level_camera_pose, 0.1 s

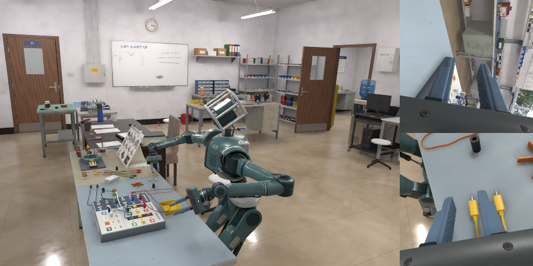R -302 778 2039, 21 64 -74, -97 5 -24, 30. L -94 613 1164, -92 36 -18, -39 -90 19, 30. Base. Camera 846, 1 23 97, 100 -2 0
R425694760521564426403505476030 L477653541408536482461410519030 B500500500

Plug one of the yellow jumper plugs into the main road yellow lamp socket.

R425700759522564426404499471030
